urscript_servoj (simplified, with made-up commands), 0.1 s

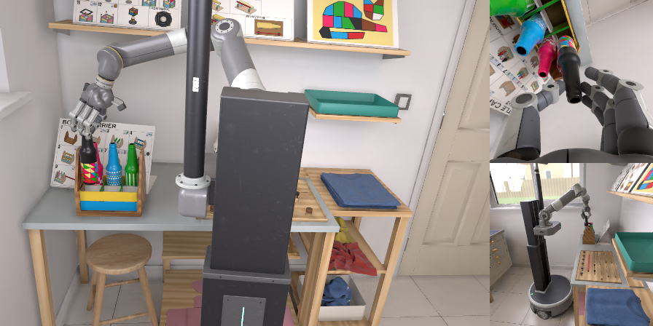R joints -14 54 69 91 -68 60 -88, 381 595 338, -2 36 -93, -96 27 12, 25, tips 0 -22 176, 30 32 178, 0 26 179, -30 33 178. Torso joints 845. Base. Camera -971 51 814, 92 -2 -38, 1 -100 9
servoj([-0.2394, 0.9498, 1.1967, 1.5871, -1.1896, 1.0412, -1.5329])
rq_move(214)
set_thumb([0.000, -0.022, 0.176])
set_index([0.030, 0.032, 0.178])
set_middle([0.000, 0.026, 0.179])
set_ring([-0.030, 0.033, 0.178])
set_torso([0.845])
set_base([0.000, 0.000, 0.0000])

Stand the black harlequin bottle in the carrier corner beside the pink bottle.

servoj([-0.2395, 0.9587, 1.1871, 1.5925, -1.1941, 1.0260, -1.5266])
rq_move(239)
set_thumb([0.000, -0.008, 0.171])
set_middle([0.000, 0.007, 0.173])
set_ring([-0.030, 0.034, 0.178])
